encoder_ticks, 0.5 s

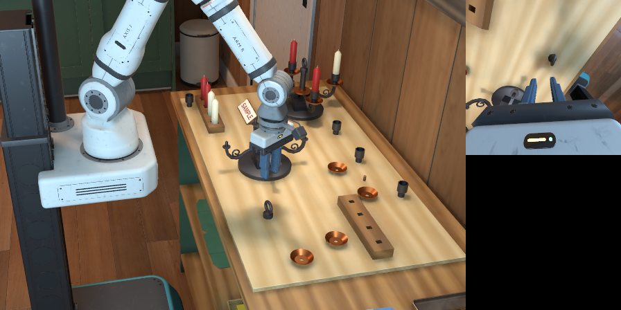R joints 33 21 121 0 38 25, 428 -235 125, 0 1 -100, -84 -54 0, 27. Torso joints 489. Base. Camera -6 -1535 998, 22 83 -52, 97 -24 3
2419,2291,3424,2053,2479,2328,27,489,0,0,2048

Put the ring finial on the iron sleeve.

2474,2356,3406,2047,2432,2475,27,489,0,0,2048
